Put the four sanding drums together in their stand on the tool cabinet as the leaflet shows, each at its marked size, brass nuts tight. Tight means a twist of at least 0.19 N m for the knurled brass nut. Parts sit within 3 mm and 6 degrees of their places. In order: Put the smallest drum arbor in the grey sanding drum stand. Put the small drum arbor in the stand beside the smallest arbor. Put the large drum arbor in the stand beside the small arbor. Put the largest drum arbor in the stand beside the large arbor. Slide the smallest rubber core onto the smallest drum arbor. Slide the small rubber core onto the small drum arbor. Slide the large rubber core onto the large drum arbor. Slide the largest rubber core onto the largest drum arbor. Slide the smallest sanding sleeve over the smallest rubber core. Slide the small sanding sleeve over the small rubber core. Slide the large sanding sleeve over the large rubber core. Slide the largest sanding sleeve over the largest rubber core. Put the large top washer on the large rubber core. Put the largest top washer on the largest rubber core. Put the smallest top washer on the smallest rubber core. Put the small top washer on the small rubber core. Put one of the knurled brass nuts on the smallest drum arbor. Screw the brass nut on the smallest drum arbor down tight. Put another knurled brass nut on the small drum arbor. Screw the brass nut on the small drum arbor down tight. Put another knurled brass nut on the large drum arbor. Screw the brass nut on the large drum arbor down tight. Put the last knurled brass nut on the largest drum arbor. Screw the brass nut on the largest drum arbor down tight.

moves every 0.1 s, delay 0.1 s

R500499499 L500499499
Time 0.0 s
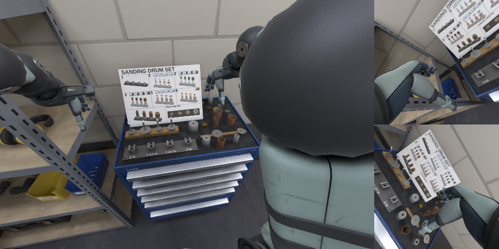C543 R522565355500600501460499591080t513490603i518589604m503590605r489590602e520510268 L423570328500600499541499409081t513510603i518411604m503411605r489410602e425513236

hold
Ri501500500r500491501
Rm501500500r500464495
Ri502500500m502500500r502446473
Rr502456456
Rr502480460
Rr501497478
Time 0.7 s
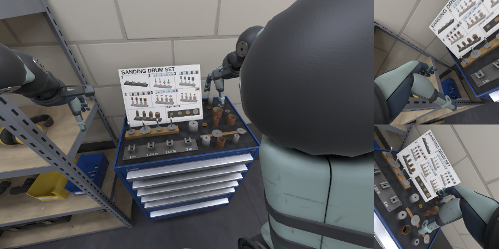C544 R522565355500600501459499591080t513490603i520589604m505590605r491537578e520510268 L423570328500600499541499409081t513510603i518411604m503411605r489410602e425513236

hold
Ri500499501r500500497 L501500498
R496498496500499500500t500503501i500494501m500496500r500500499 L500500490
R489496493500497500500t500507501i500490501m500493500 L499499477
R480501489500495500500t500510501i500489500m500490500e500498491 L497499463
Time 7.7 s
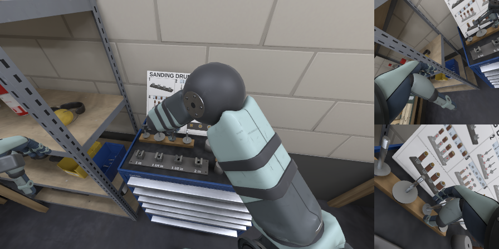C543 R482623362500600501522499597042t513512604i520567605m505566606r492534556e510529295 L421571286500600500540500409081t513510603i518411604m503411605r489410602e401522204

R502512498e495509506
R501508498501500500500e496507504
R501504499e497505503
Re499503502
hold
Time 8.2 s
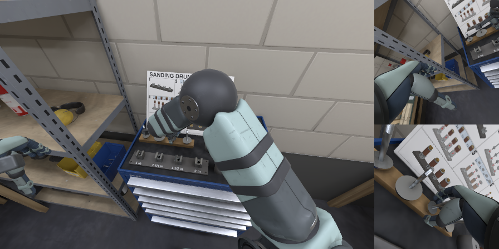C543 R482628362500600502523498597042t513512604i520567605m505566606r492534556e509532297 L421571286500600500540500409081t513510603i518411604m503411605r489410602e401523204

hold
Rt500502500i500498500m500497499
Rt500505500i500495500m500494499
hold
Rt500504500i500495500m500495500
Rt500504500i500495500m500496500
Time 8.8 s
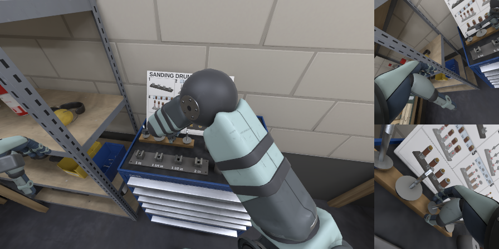C543 R482628362500600502523498597034t513516604i520563605m505562605r492534556e509532297 L421570286500600500540500409081t513510603i518411604m503411605r489410602e401522204

Ri500495500m500496500
Rt500504500i500495500m500495500
Rt500504500i500495500
Rt500501500i500499500m501500500
Rt500505499i500497499m500498499r500500499
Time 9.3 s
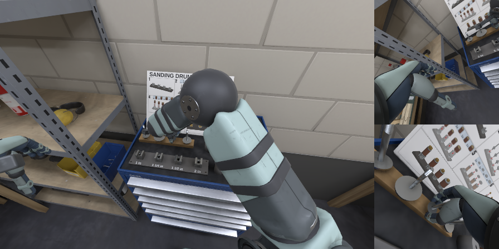C543 R482628362500600502523498597025t513519605i520557606m505557606r492534556e509532297 L421570286500600500540500409081t513510603i518411604m503411605r489410602e401522204

Rt500509498i499496498m500496498r500500497
Rt501510498i499495498
Rt501510498i499494499m500494499
Rm500495499r500500498
Rr500500498
Rr500500498
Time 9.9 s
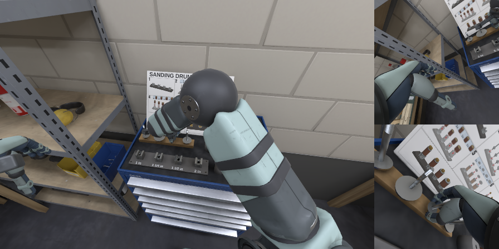C543 R482628362500600502523498597024t513520604i520556606m505556605r492534552e509532297 L421570286500600500540500409081t513510603i518411604m503411605r489410602e401522204

hold
Rr500500498
Re507504510
Re516506519
Rr500501498e519509522
Re519511522
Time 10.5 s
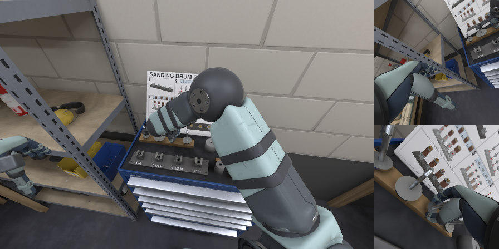C543 R482628362500600502523498597024t513520604i520556606m505556605r492534549e515534303 L421571286500600500540500409081t513510603i518411604m503411605r489410602e401523204

Re518514521
R502499499e516515519
R502493499r500501499e512507511
R501485499e506497501
R500475498e503490494
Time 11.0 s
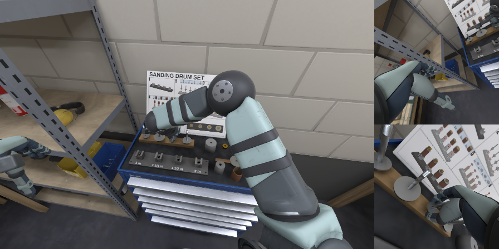C544 R482626361500600502522498597024t513520604i520556606m505556605r492535547e522538310 L421571286500600500540500409081t513510603i518411604m503411605r489410602e401523204

R498467497e503485490
R488466491e494486487
R476469483e483490484
R466477477
R461485473
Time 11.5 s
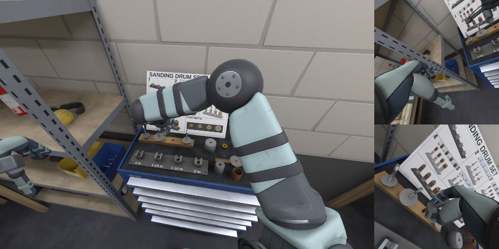C543 R474610357500600502523498597024t513520604i520556606m505556605r492536547e520531304 L420571286500600500540500409081t513510603i518411604m503411605r489410602e401522204

R459494472
R460499472
R465505475
R470510479500500500500e472521492
R480513485e480523501
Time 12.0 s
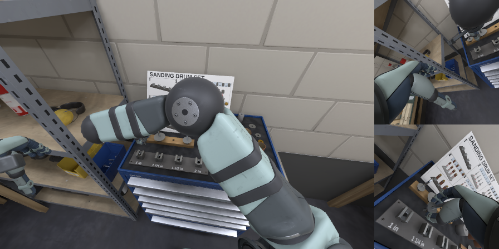C543 R451610341500600502523498597024t513520604i520556606m505556605r492536547e501536293 L421571286500600500541500409081t513510603i518411604m503411605r489410602e402522205

R490515491e488520505
R496510496e494513504
hold
hold
hold
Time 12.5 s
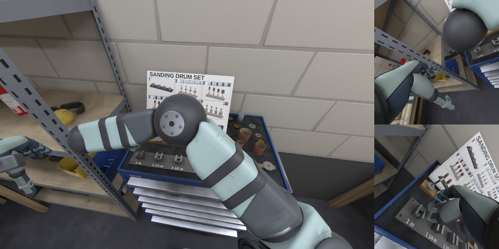C543 R448614339500600502522498597024t513520604i520556606m505556605r492536547e498542294 L421571286500600500540500409081t513510603i518411604m503411605r489410602e402522204

R502504500499500500500
R502510501499500499500
R502511501
R502509500
R502509499
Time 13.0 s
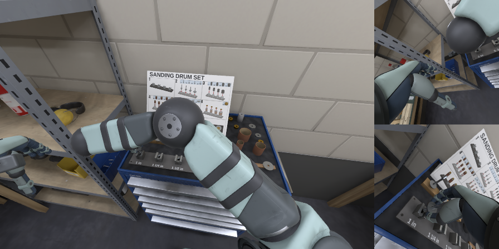C543 R448618339501600501522498597024t513520604i520556606m505556605r492536547e497544295 L421571286500600500540500409081t513510603i518411604m503411605r489410602e402522204

R502511499
R502511499
R502508499
R501504499
hold
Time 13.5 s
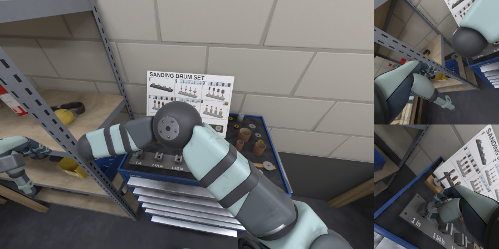C543 R448624339501600501522498597024t513520604i520556606m505556605r492536547e496547296 L421571286500600500540500409081t513510603i518411604m503411605r489410602e402522204

hold
R502499499
Rt501508498i500496499
R502499500499499500500t500503500i500499500m500499500
Rt500499500i500501500m500501500
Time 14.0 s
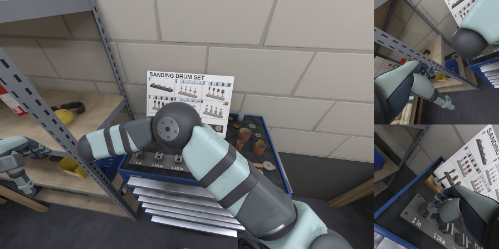C543 R448624339501600501522499598024t513520604i520556606m505556605r492536547e496547296 L421571286500600500540500409081t513510603i518411604m503411605r489410602e402522204

R502499499500499500500
Rt500499500i500501500m500501500
Ri500501500m500501500
Rt500497500i500503500m500503500
R501499500500501500500t500494500i500508500m500507500r500499502
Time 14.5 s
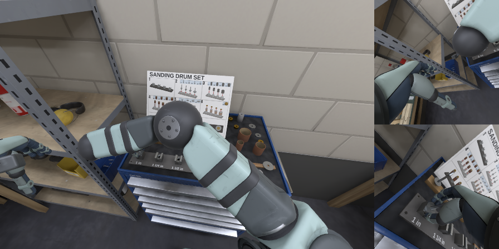C543 R448624339502600501521499598029t513517605i520559606m506559606r492536547e496546297 L421571286500600500540500409081t513510603i518411604m503411605r489410602e402522204

R501497500500502500500t500491500i500510500m500510500r500499504
R503491499i500509500m500509500r500500505
R506483501t500496500r500499505e505487496
R513478509500498501500r500499504e512480498
R519475518r500499503e519481504
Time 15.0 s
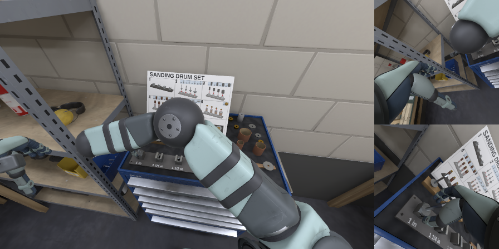C543 R449619340502600501522499598047t513509605i520569606m506569606r492534553e497544295 L421571286500600500540500409081t513510603i518411604m503411605r489410602e402522204

R519472528500498501500e518487508
R514473538500497500500r500500501
R504484543500497500500r500500501
R495498543500497501500
R489515531500497501500
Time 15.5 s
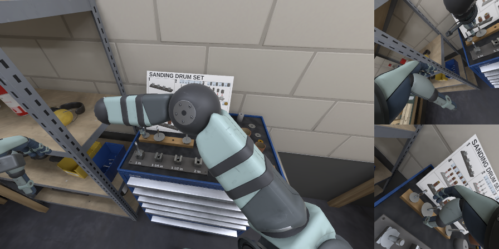C543 R454607359501600500517499598048t513509605i520570606m506570606r492534555e503539299 L420570286500600500540500409081t513510603i518411604m503411605r489410602e401522204

R487526517
R489526507500499500500
R493520502
R498511500
hold
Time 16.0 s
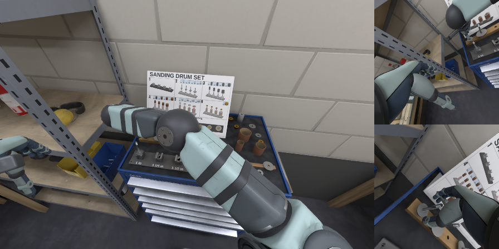C543 R448619366501600500514500599048t513509605i520570606m506570606r492534556e496554300 L421571286500600500541500409081t513510603i518411604m503411605r489410602e402522204

hold
hold
R502506499
R502512498501500500500
R502514498
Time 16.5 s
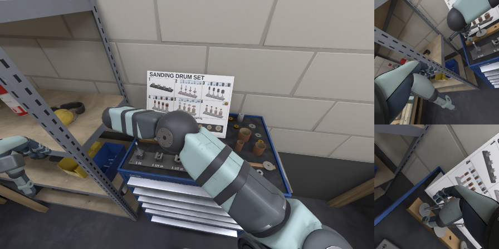C543 R448622367501600501515499599048t513509605i520570606m506570606r492534556e495556301 L421571286500600500540500409081t513510603i518411604m503411605r489410602e402522204

R502514499501499500500
R502512499
R502508499501500500500
R502504499
hold
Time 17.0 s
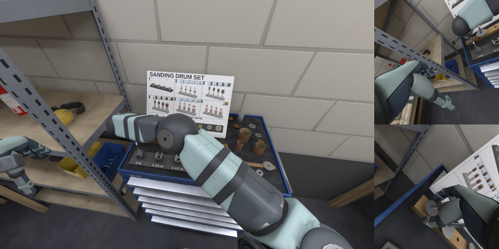C543 R448627367501600502514498599048t513509605i520570606m506570606r492534556e495558301 L421571286500600500540500409081t513510603i518411604m503411605r489410602e402522204

hold
Rt500501500i500499500m500498500
Rt500505500i500496500m500494500
hold
Rt500505500i500496500m500494500
Rt500504500i500494500m500494500
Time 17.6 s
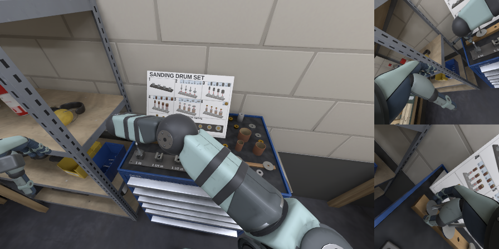C543 R448628367501600502514498599039t513513605i520566606m506564606r492534556e495558301 L421570286500600500540500409081t513510603i518411604m503411605r489410602e402522204

Rt500504500i500494500m500494500
Rt500504500i500493500m500494500
Rt500499500i500493500m500499500
Rt500502499i500498499m500498499
Rt500507499i499497499m500496498r500500499
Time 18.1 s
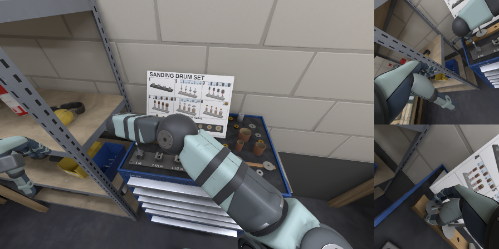C543 R448627367501600502514498599032t513514605i520559606m506559606r492534556e495558301 L421571286500600500540500409081t513510603i518411604m503411605r489410602e402522204

R502500498t501512498i499496498m500494498r500500497
Rt501509499i499496499m500496499
hold
Rr500500498
Rr500500498
Rt500508499m500495499r500500498
Ri500495499r500500498
R502498499t500509498r500500498
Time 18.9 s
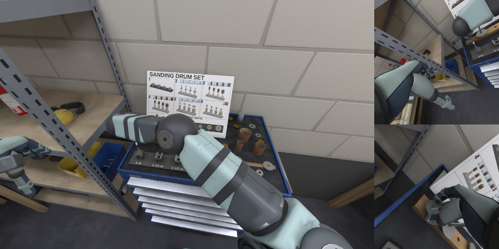C543 R448628366501600502514498599031t513516604i520560605m506559606r492534551e495558301 L421570286500600500540500409081t513510603i518411604m503411605r489410602e401522204

R502492499m499495498r500500498
R502484499r500501498
R502475498t501509499
R504469496
R510467487t501511498i499495499r500501499e513474499
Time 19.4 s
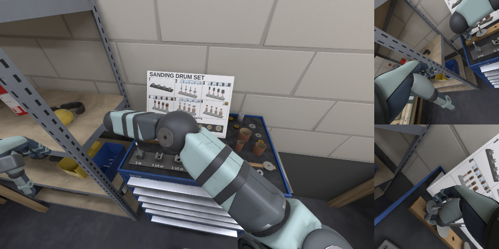C544 R448620366501600502514498599030t513516604i520559605m505558605r492535548e496552300 L421571286500600500540500409081t513510603i518411604m503411605r489410602e402522204

R517468476t501511498e523465501
R523475467
R527484462i499494499
R527492460e527470496
R526500462500500500500e521475492
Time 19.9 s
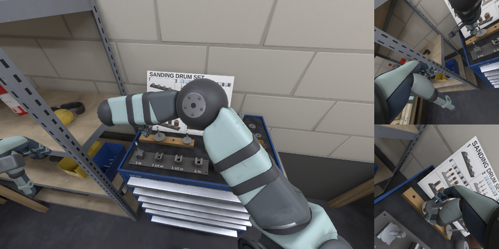C543 R459607351500600502514498599030t513516604i520559605m505558605r492536547e511533300 L421570286500600500540500409081t513510603i518411604m503411605r489410602e401522204

R523506467
R519511472e509490495
R513514481e501494494
R508514490e497499497
R504508495
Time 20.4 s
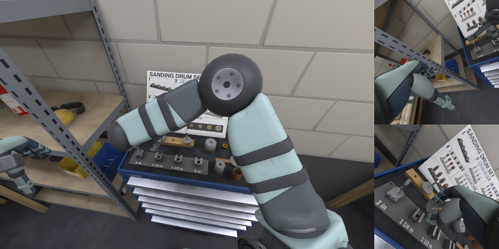C543 R468612337500600503514497599030t513516604i520559605m505558605r492536547e516527297 L420570286500600500540500409081t513510603i518411604m503411605r489410602e401522204

R502502498
hold
hold
R502506500499500500500
R503513501498500500500
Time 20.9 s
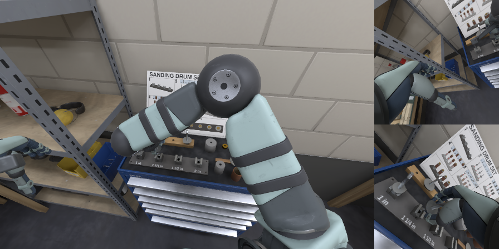C543 R469614336501600502514498599030t513516604i520559605m505558605r492536547e515527297 L421571286500600500540500409081t513510603i518411604m503411605r489410602e401522204

R503513502
R502510501
R501511499
R501512499
R501511499
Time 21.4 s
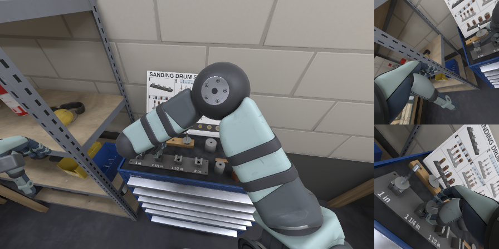C543 R469623336501600500514500599030t513516604i520559605m505558605r492536547e513531300 L421571286500600500540500409081t513510603i518411604m503411605r489410602e401522204

R502510499
R502505500
Rt499511498m501495499r500501500
hold
hold
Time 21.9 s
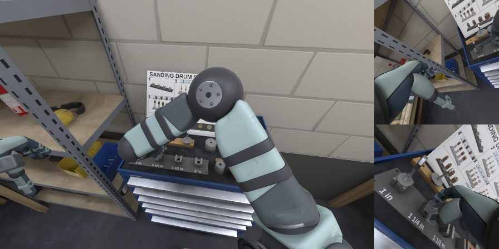C543 R469625336501600500514499599030t512516604i520559605m505558605r492536547e512533301 L421571286500600500540500409081t513510603i518411604m503411605r489410602e401522204

R501500500500499500500t500505499i500497499m500498499
R501500500500498500500t501500500i500500501m499500500r500499500
Rt501500500i500501500
Rt501500500i500501500m499501500
Rt501500500i500501500m500501500
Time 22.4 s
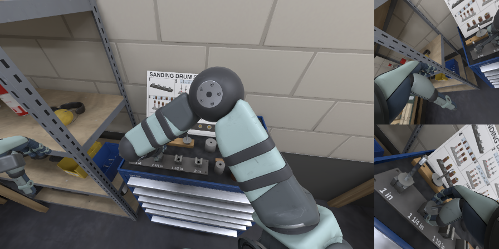C543 R469625337501600500512499599034t513513604i520560606m505559606r492536547e512533301 L421571286500600500540500409081t513510603i518411604m503411605r489410602e401522204

Rt500499500i500502500m500502500
R502499499500501500500t500496500i500505500m500505500
R502497499500502500500t500492500i500510500m500510500r500499504
R502491499500504500500t500491500i500511500m500512500r500498505
R505484501500507500500t500495500r500498505
R515480506500510500500t500499500r500499505
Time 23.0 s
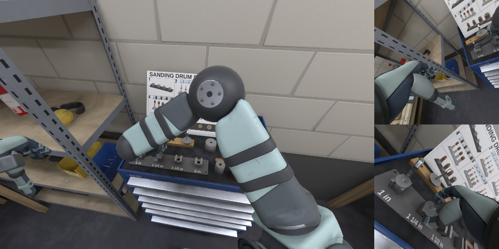C543 R470623336501600500517500599052t513506604i520571606m505570606r492534551e512532300 L421571286500600500540500409081t513510603i518411604m503411605r489410602e401522204

R524479512500513500500
R528477517500516500500
R526475520500517500500e507490494
R522475521500518500500e501490490
R520476521500518500500e496493489
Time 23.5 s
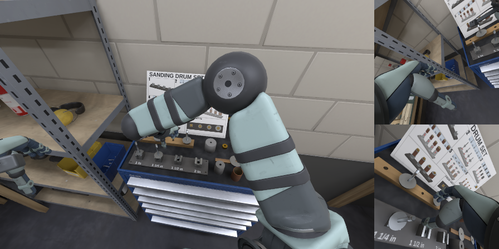C543 R481610345501600500544500590054t512506604i520573606m505573606r492533555e518527298 L420571286500600500540500409081t513510603i518411604m503411605r489410602e401522204

R520479523501518500500e494499495
R521485525501518500500e494506502
R523502523500518500500e491512507
R524518518500517500500e491517511
R520528510500516500500e493519515
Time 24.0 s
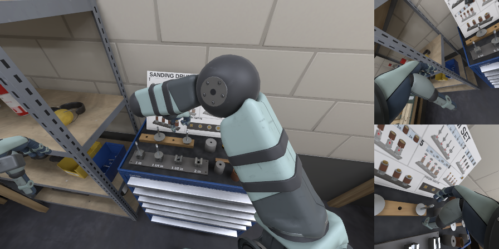C543 R494606359500600500574500567054t512506604i520573606m505573606r492533555e514529298 L421571286500600500540500409081t513510603i518411604m503411605r489410602e401522204

R515531502500514500500e494520516
R511527497501511500500
R508521496501507500500
R504511497500504500500
hold
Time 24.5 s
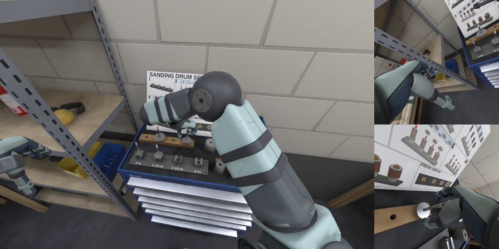C543 R499619359500600500585500553054t512506604i520573606m505573606r492533555e513536304 L421571286500600500540500409081t513510603i518411604m503411605r489410602e401523204

hold
hold
R502506499
R502512500
R502515500501500499500
R502515500
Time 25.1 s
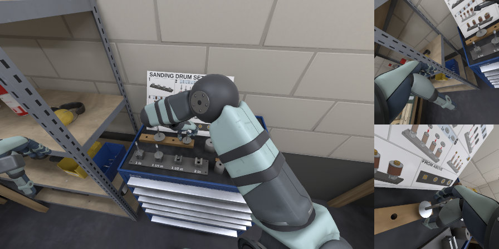C543 R499623360500600500585500552054t512506604i520573606m505573606r492533555e512539305 L421571286500600500540500409081t513510603i518411604m503411605r489410602e401523204

R502512499
R501509499
hold
R502501499
hold
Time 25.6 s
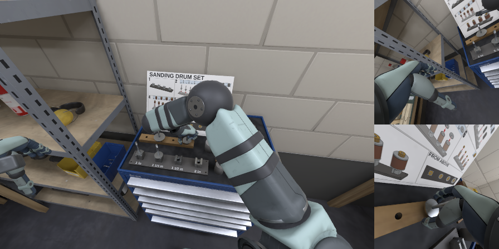C543 R499628359501600501585499553054t512506604i520573606m505573606r492533555e511541307 L421571286500600500540500409081t513510603i518411604m503411605r489410602e401522204

hold
Rt500502500m500498500
Rt500506500i500497500m500495500
hold
Rt500505500i500497500m500495500
Rt500504500i500496500m501495500
